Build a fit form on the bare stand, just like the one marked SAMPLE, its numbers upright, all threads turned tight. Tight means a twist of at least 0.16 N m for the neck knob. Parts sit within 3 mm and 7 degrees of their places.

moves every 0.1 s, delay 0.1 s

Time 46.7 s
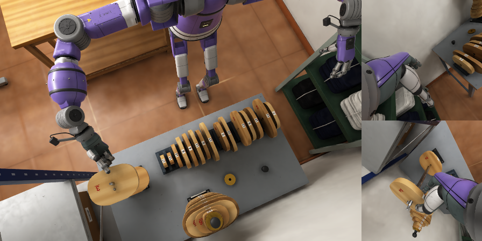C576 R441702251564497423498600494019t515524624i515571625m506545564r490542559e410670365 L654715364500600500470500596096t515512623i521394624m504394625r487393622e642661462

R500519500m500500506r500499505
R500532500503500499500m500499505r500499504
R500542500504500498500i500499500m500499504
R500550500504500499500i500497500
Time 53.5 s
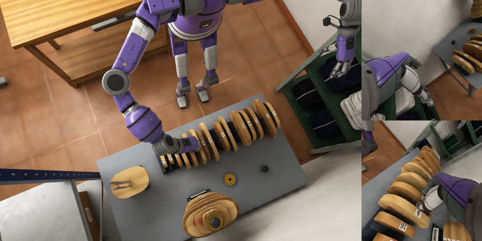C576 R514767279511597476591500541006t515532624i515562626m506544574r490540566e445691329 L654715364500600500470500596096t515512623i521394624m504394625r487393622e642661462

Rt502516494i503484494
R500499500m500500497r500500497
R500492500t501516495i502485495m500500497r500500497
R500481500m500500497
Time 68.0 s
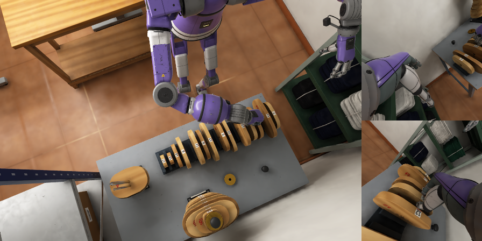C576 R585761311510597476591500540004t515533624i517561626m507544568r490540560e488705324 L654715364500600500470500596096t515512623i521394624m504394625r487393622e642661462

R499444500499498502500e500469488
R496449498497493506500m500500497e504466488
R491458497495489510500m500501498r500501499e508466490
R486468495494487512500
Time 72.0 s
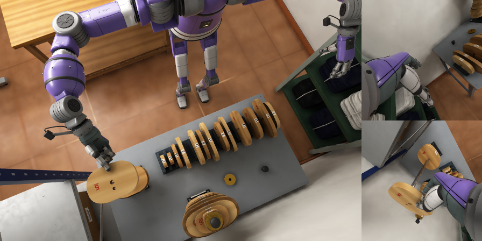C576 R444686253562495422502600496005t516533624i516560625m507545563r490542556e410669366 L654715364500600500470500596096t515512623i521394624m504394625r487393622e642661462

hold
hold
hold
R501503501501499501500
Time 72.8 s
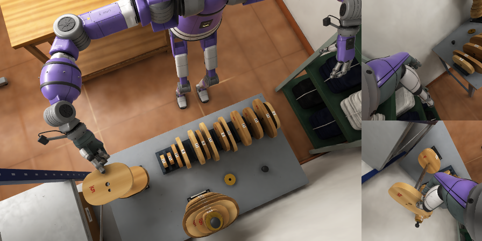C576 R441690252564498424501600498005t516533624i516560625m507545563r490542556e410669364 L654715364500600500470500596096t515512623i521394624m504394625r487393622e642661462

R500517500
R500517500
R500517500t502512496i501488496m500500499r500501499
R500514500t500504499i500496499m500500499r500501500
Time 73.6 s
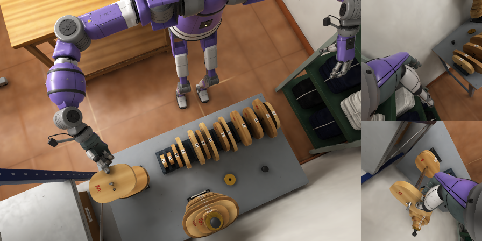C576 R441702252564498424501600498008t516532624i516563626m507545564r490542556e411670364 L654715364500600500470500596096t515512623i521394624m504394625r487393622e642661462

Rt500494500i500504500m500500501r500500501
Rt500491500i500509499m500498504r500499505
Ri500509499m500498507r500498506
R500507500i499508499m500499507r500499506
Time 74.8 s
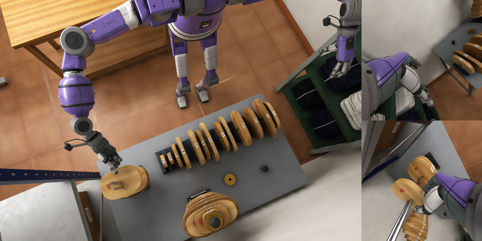C576 R441730252565500424500600500023t515521624i515575625m507544574r490540566e414676358 L654715364500600500470500596096t515512623i521394624m504394625r487393622e642661462

R500544500
R500532500
R500523502i501498500
R498513504
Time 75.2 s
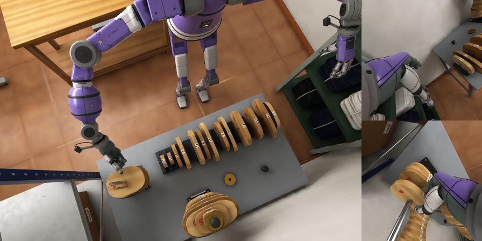C576 R441749252565500424500600500022t515521624i515573625m507544574r490540566e418684353 L654715364500600500470500596096t515512623i521394624m504394625r487393622e642661462

R497509507
R496508509i500498500
R496507510
R495506511
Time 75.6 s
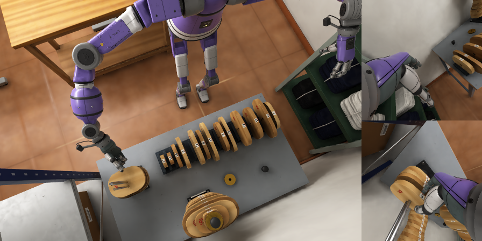C576 R440753254564500424500600500022t515521624i515572625m507544574r490540566e418686353 L654715364500600500470500596096t515512623i521394624m504394625r487393622e642661462

R495505512
R495502515501501500500
R495497519503502499500
R501493524507505497500t500505500i499500500
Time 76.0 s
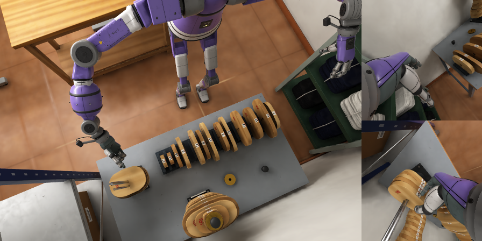C576 R438755259564500423500600500021t515521624i515571625m507544574r490540566e416685356 L654715364500600500470500596096t515512623i521394624m504394625r487393622e642661462

R511490527512508495500i500501500
R521490524514510495500i500501500
R526492518514510495500t499501500i500498500
R528493512513510495500t500505499i501492499m500500499r500500499
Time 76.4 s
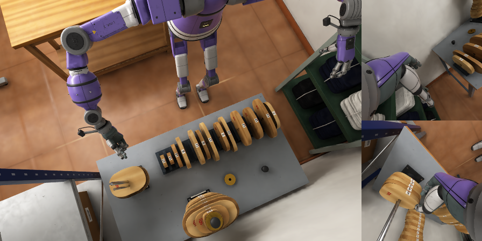C576 R441752269556509417506599514017t516526624i515572625m507544574r490540566e411676364 L654715364500600500470500596096t515512623i521394624m504394625r487393622e642661462

R529493510513510494500t500502500i500497500m499500501r500500501
R528493509513510494500t500499500i500498500r500500501
R529494509514510494500t500505499i500496499m499500500r500500499
R530495509515511494500t500499500i499500500m500500501r499500500
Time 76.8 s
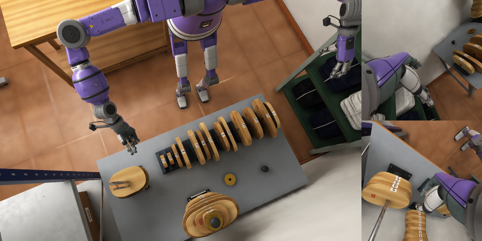C576 R452750274545521413516594531013t515528624i516568625m506544574r490540566e410673366 L654715364500600500470500596096t515512623i521394624m504394625r487393622e642661462

R532495508515512494500t500501500i500499500m501500500r499500500
R532495508516513494500t501506499i501493499m500500498r500500499
R532495507516512494500t500499500i500501500m500500501r501500500
R532496507516512494500t500505499i500496499m500500499r501500500
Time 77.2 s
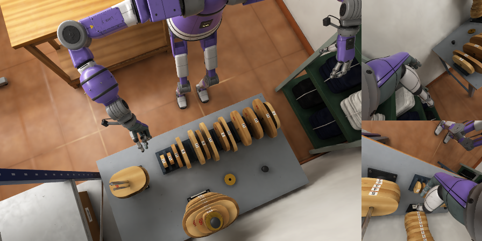C576 R465748278533536413530584546009t515531624i516565625m506544574r489540565e411674364 L654715364500600500470500596096t515512623i521394624m504394625r487393622e642661462

R533497506516512494500t499496501i499503501m500500501r500500501e509506481
R532497505515512494500
R532496504515512494500
R532498505516512494500
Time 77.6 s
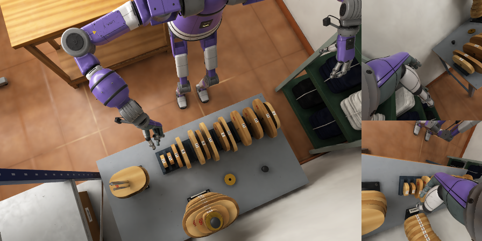C576 R478747281522553418545569557009t515530624i515565625m506543574r490540566e414676357 L654715364500600500470500596096t515512623i521394624m504394625r487393622e642661462

R532498504516512494500
R532499504516512494500
R532499503515512494500
R533499503515512493500
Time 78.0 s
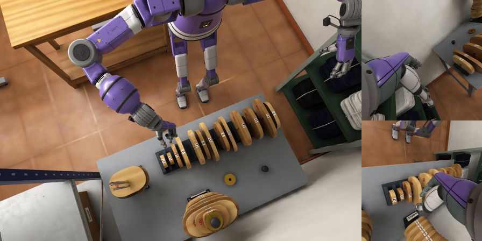C576 R490747283514569429560552561011t515529624i515566625m506543574r490540566e420680348 L654715364500600500470500596096t515512623i521394624m504394625r487393622e642661462

R533499503515512493500
R533499503515511494500
R533500503515511494500
R533501502515512494500
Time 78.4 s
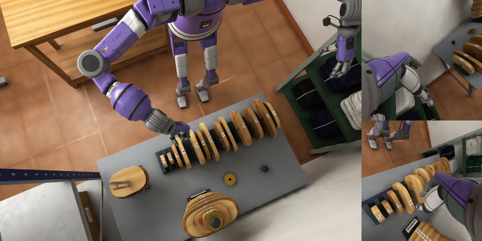C576 R504747285509582444574532559011t515529624i515566625m506543574r490540566e428683340 L654715364500600500470500596096t515512623i521394624m504394625r487393622e642661462

R533502502515512494500
R535503503515512494500e523506483
R535506503515511494500
R533508501514511494500
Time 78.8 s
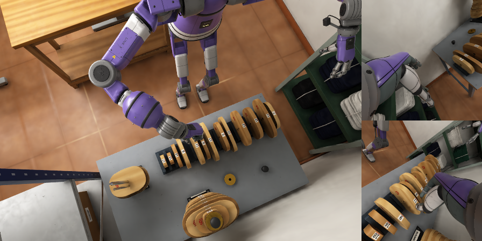C576 R518748287508592462585513550011t515529624i515566625m506543574r490540566e437687333 L654715364500600500470500596096t515512623i521394624m504394625r487393622e642661462

R525514501511508495500
R515515499506505497500
R506512499
hold
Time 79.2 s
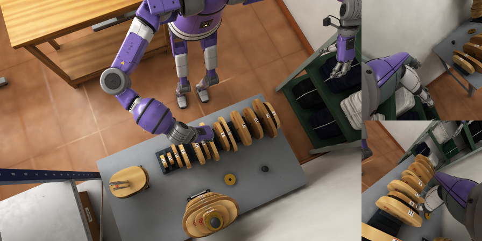C576 R529753288510597476591501541011t515529624i515566625m506544574r490540566e445691329 L655715364500600500470500596096t515512623i521394624m504394625r487393622e642661462

R500500500500500500500
hold
R500501500
R500508499
R501518498
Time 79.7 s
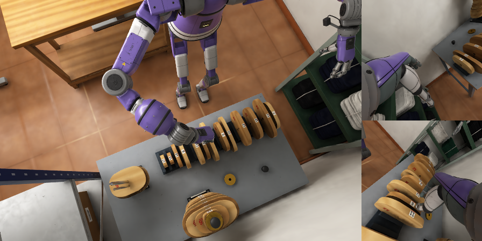C576 R529755288510597476591500540011t515529624i515566625m506544574r490540566e446692329 L654715364500600500470500596096t515512623i521394624m504394625r487393622e642661462

R501524497
R501525496t500502500i500498500
R501521497t500505500i500495500
R501517498t500505500i500495500
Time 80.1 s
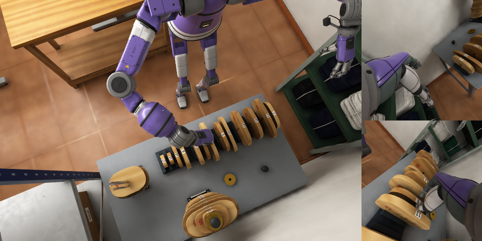C576 R530764287510597477591500540009t515530624i515564625m506543574r490540566e448696329 L654715364500600500470500596096t515512623i521394624m504394625r487393622e642661462

R501511499t500505500i500495500
R501508499t501504499i501495499
Rt502510496i502489496m500500497r500500498
Rt502516494i503484494r500500497
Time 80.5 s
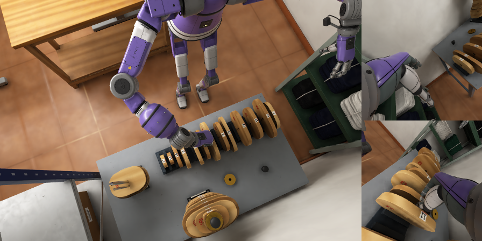C576 R530768286510597476591500540006t515532625i516561626m506544574r490540566e450699329 L654715364500600500470500596096t515512623i521394624m504394625r487393622e642661462

R500501500t502517494m500500497
R500500500i502485494m500500497r500500497
R500494500m500500497r500500497
R500484500t502517495m500500497
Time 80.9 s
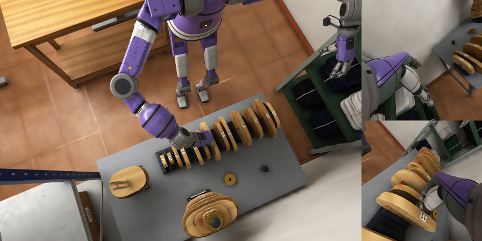C576 R530768286510597477591500540005t515533624i516560625m506544570r490540562e450699329 L654715364500600500470500596096t515512623i521394624m504394625r487393622e642661462

R500468499m500500497r500501497
R500454499
R500445500m500500497r500501497
R500444500500499500500
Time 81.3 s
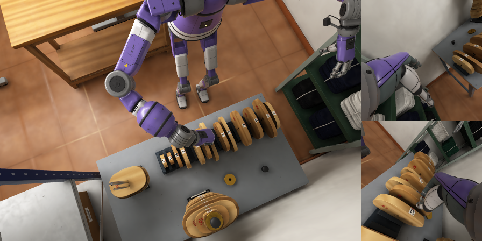C576 R530754286510597476591500540005t515533624i516560625m506544567r490541559e448693328 L654715364500600500470500596096t515512623i521394624m504394625r487393622e642661462

R499451500498495504500m500500497r500501498
R498463500496490509500
R498474500494487512500e511479489
R495478498493486513500
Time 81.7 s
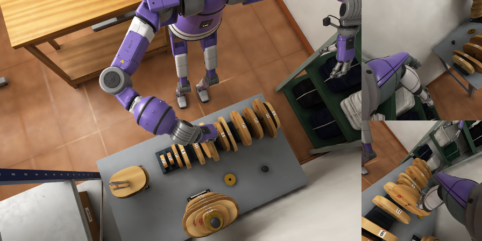C576 R529736286505596473587509549004t515533624i516561625m507544563r490542556e447684326 L654715364500600500470500596096t515512623i521394624m504394625r487393622e642661462

R493483498493487512500
R492484498492487512500
R491485499491486511500
R490483498490486511500
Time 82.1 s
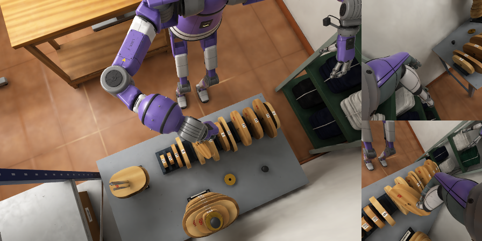C576 R526729285495592462573529562004t515533624i515561625m507544563r490542556e450677323 L654715364500600500470500596096t515512623i521394624m504394625r487393622e642661462

R488483498490486510500
R486483497490486510500
R485484497490487509500
R484484497489487509500
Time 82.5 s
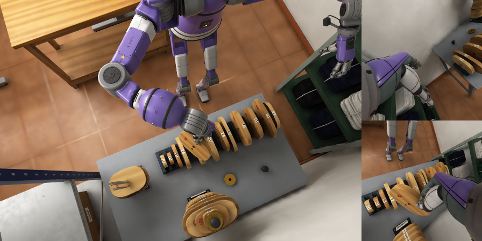C576 R521722283492585447554548569004t515533624i515561625m507544563r490542556e450672323 L654715364500600500470500596096t515512623i521394624m504394625r487393622e642661462

R484484496488487508500
R484485496488487508500
R482485496488486507500
R481485496488486506500
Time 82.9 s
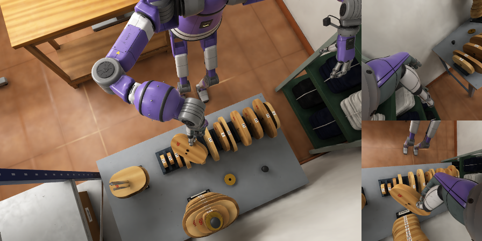C576 R514715281495573432534565568004t516533624i515561625m507544563r490542556e446669325 L654715364500600500470500596096t515512623i521394624m504394625r487393622e642661462

R480484496487487506500
R480484496486487506500
R479485495486487504500
R478484494486486503500t500517494m500501499r500501499
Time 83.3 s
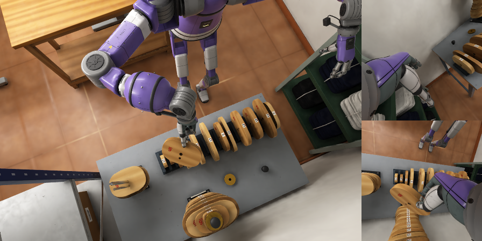C576 R506708278504559419516579559004t516533624i516561625m507544563r490542556e439666329 L654715364500600500470500596096t515512623i521394624m504394625r487393622e642661462

R477484494487486503500
R476483494487487503500
R474482493486487502500
R472481492485487501500
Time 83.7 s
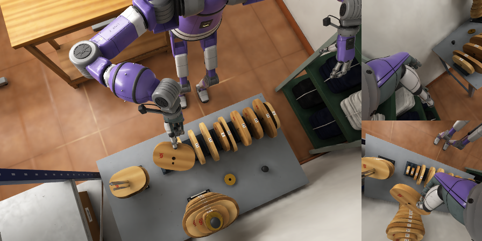C576 R497700275519543412503589545005t515533624i515561625m507545562r490543555e428666338 L654715364500600500470500596096t515512623i521394624m504394625r487393622e642661462

R471481491486487500500
R468480490485486499500
R463481488485486499500
R459482487486486498500
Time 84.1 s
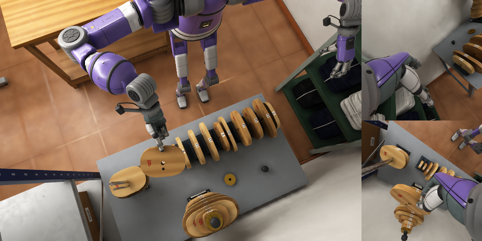C576 R485692271537525410497597525005t515533624i515561625m507545562r490543555e417667352 L654715364500600500470500596096t515512623i521394624m504394625r487393622e642661462

R455484484487486497500
R450487481487487497500
R447492479487488497500
R445496478489489497500
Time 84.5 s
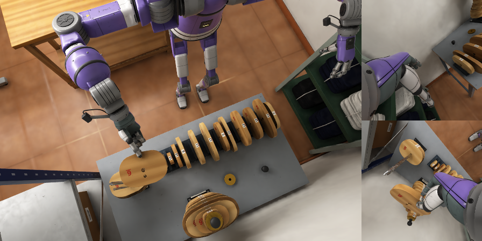C576 R467685264554507416498600507005t515533624i515561625m507545562r490543555e410668366 L654715364500600500470500596096t515512623i521394624m504394625r487393622e642661462

R446502479491492498500
R449506479494495499500
R459508483496497499500
R471506488
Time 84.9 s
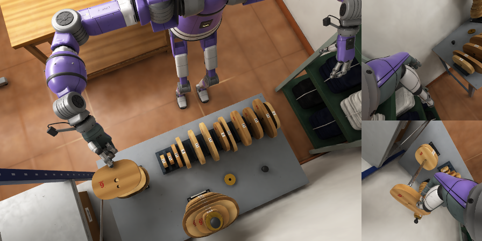C576 R448686256562497421501600497005t515533624i515561625m507545562r490543555e409669368 L654715364500600500470500596096t515512623i521394624m504394625r487393622e642661462

R485504494
hold
R500500500
hold
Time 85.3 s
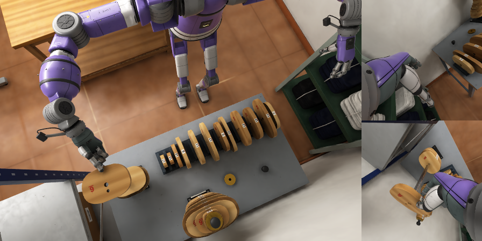C576 R440687253563495422502600496005t515533624i515561625m507545562r490543555e410669366 L654715364500600500470500596096t515512623i521394624m504394625r487393622e642661462

R500500500
R501503500501501500500
R501507500502501499500
R501511500
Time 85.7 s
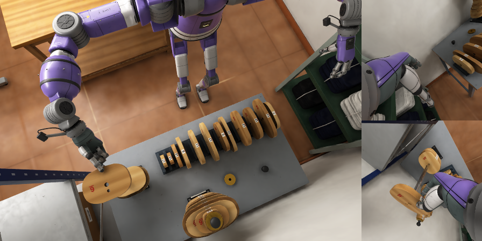C576 R440688253562496422502600497005t515533624i515561625m507545562r490543555e410669366 L654715364500600500470500596096t515512623i521394624m504394625r487393622e642661462

R500514500501500499500
R500517501
R500517501
R500517500
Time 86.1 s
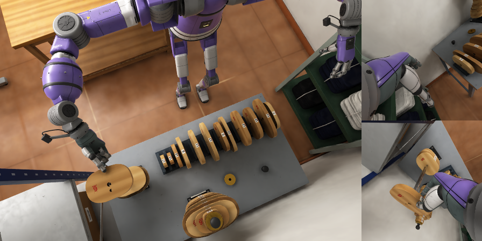C576 R440694253562497422503600498005t515533624i515561625m507545562r490543555e410669366 L654715364500600500470500596096t515512623i521394624m504394625r487393622e642661462

R500517500t500514495i502486495
R500514500t500506498i501494498
R500511500t500499500i500501500
R500506500t500499500i500501500
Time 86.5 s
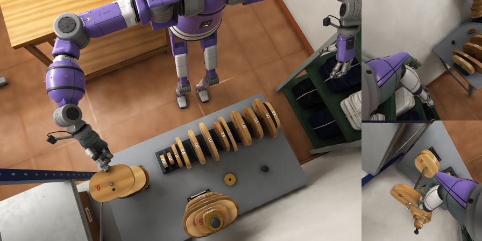C576 R440701253562497422503600498006t515533624i515561625m507545562r490543555e410670366 L654715364500600500470500596096t515512623i521394624m504394625r487393622e642661462

Rt500498500i500501500
Rt500498500i500501500
Rt500495500i500504500m500500501r500500501
Rt500491500i500509500m500500502r500498505
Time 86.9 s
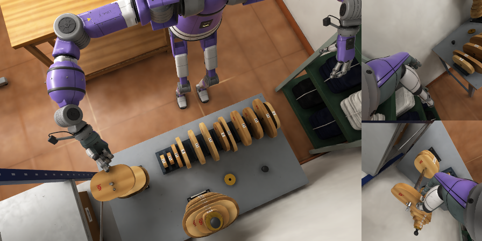C576 R440702253562496422503600498010t515530624i515565625m507545562r490543555e410670366 L654715364500600500470500596096t515512623i521394624m504394625r487393622e642661462

Ri500510500m500498507r500499505
R500505500i500508499m500499508r500499505
R500516500500500501500m500499507r500499505
R500529500501500501500i500501500m500500505r500499505
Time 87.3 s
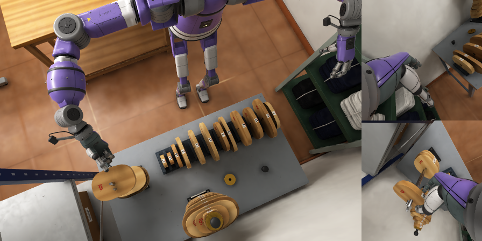C576 R440703253562497422503600498023t515522624i515577625m507543570r490542561e410670366 L654715364500600500470500596096t515512623i521394624m504394625r487393622e642661462

R500541500502500502500r500499504
R500549500i500498500
R500553500501500502500i500497500m500500501
R500553500i500496500
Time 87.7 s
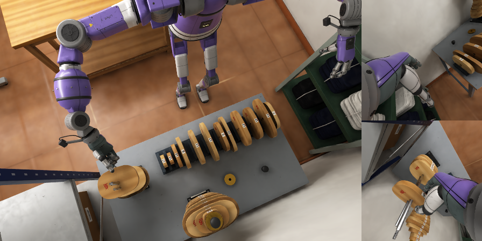C576 R440721253562499422501600500024t515522624i515577625m507543573r490540566e411672363 L654715364500600500470500596096t515512623i521394624m504394625r487393622e642661462

R500552500i500496500
R500546500i500496500
R500538501
R500527501
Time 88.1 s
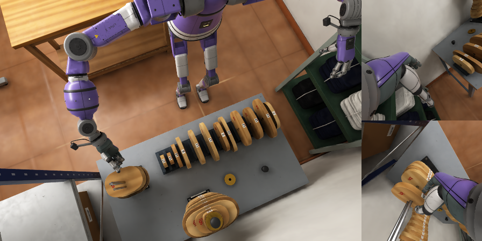C576 R440739253562500422500600500022t515522624i515574625m507543574r490540566e415678357 L654715364500600500470500596096t515512623i521394624m504394625r487393622e642661462

R499518503i500498500
R498512505
R496508508
R496507510
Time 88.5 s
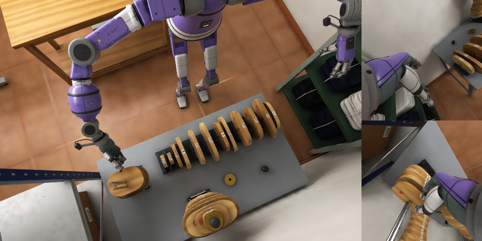C576 R440748254562500422500600500022t515522624i515573625m507543574r490540566e416683355 L654715364500600500470500596096t515512623i521394624m504394625r487393622e642661462

R496506511
R495505512
R494500515
R497496520
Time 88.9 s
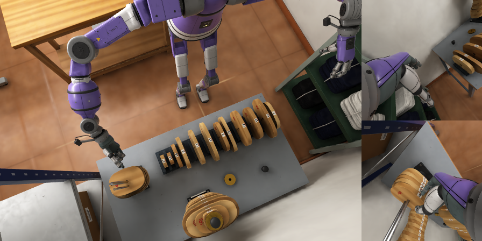C576 R438751259562500422500600500021t515522624i515572625m507543574r490540566e415682357 L654715364500600500470500596096t515512623i521394624m504394625r487393622e642661462

R502493526
R507492525
R510493520
R510496512
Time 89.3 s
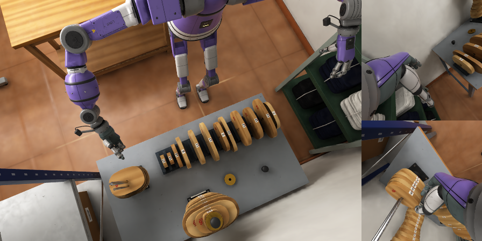C576 R439748269562500422500600500021t515522624i515572625m507543574r490540566e411676364 L654715364500600500470500596096t515512623i521394624m504394625r487393622e642661462

R505499505
hold
R500500500
hold
Rt500499500i500501500
Rt500493502i501509502m499501510
